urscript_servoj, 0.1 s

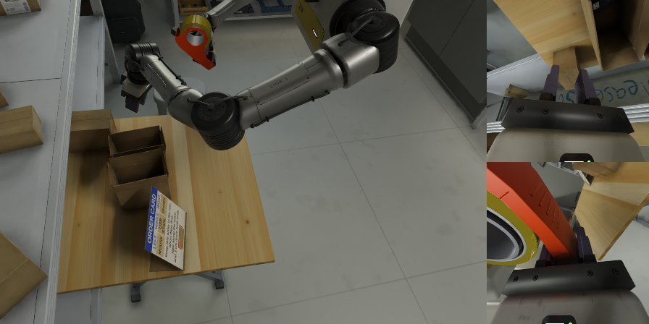R joints -4 54 -28 104 146 -52 132, 360 -234 280, 19 98 -5, 45 -13 -88, 30. L joints 69 14 -85 82 56 -79 38, 587 6 308, 27 -3 -96, 50 86 11, 30. Torso joints 234. Base. Camera 485 826 1079, -18 -57 -80, -98 21 7
servoj([-0.0733, 0.9507, -0.4900, 1.8127, 2.5482, -0.9007, 2.3098]) # right
rq_move(174) # right
servoj([1.2029, 0.2526, -1.4859, 1.4229, 0.9796, -1.3754, 0.6576]) # left
rq_move(174) # left
set_torso([0.234])
set_base([0.000, 0.000, 0.0000])

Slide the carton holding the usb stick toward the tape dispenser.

servoj([-0.0741, 0.9509, -0.4891, 1.8133, 2.5488, -0.9009, 2.3089]) # right
rq_move(255) # right
servoj([1.2063, 0.3009, -1.5144, 1.4823, 0.9864, -1.3511, 0.5113]) # left
set_base([0.000, 0.000, 0.0002])
